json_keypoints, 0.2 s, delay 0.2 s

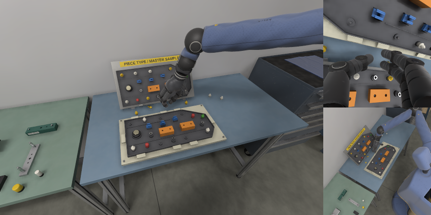R 740 -59 74, 10 27 -96, -48 86 20, 16, tips 0 -20 177, 15 18 178, -15 18 178. Head -2 43. Camera 140 -7 595, 73 -2 -69, -3 -100 0
{"arm": {"points": [728.0, -91.4, 188.8, 748.0, -74.0, 70.5, 731.0, -43.5, 77.5], "thumb": [0.0, -20.0, 176.6], "index": [15.2, 18.2, 178.1], "middle": [-15.2, 18.1, 178.2]}, "head": [-0.026, 0.750]}

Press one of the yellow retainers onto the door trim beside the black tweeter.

{"arm": {"points": [752.4, -30.8, 173.7, 784.7, 3.3, 61.9, 765.1, 32.1, 70.7], "thumb": [0.0, -19.9, 176.9], "index": [15.2, 18.7, 178.4]}}
